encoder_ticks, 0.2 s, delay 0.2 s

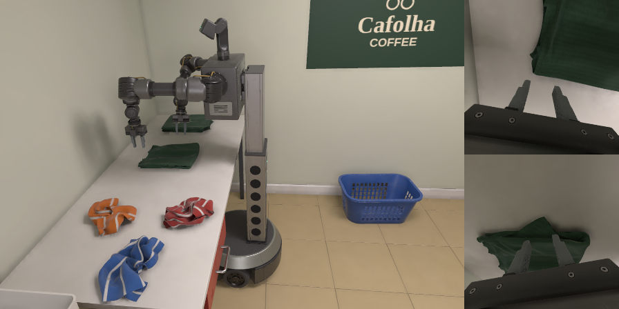R joints 87 40 -124 121 -40 -15 57, 396 -186 891, 1 32 -95, -97 -23 -9, 41. L joints 95 11 -118 85 -63 7 -105, 550 115 942, 0 0 -100, -100 0 0, 43. Torso joints 825. Base. Camera -257 1680 1723, 15 -88 -46, -99 -15 -4
3039,2498,641,3430,1588,1876,2700,41,3126,2168,705,3017,1329,2129,853,43,825,0,0,2048

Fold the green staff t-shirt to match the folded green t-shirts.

2962,2531,644,3373,1676,1900,2726,43,3126,2167,705,3017,1329,2129,853,43,826,0,0,2048
